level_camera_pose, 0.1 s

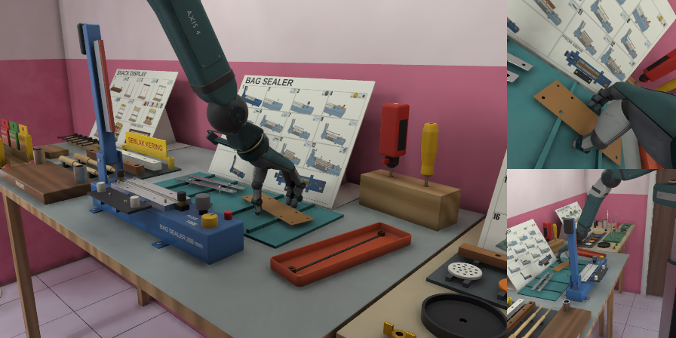R 43 317 874, 1 100 2, 86 -2 51, 67, tips 15 6 125, 24 88 126, 6 88 125. Base. Camera 1138, 0 26 96, 100 1 0
R511579469501600502586498551067t500500500i500500500m500500500 B500500500

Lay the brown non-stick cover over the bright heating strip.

R511579469501600501586498551067
